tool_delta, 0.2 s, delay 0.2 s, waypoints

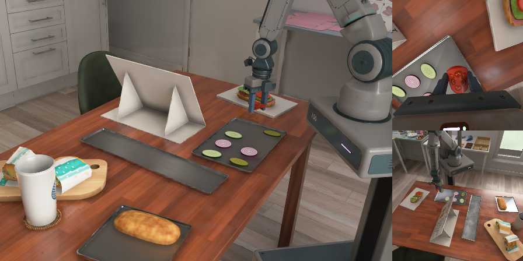R 254 629 1451, 0 100 0, 85 0 53, 44. Base. Camera 717, 2 45 89, 100 -5 0

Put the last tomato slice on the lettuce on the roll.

R585554488500500500499 B500500500
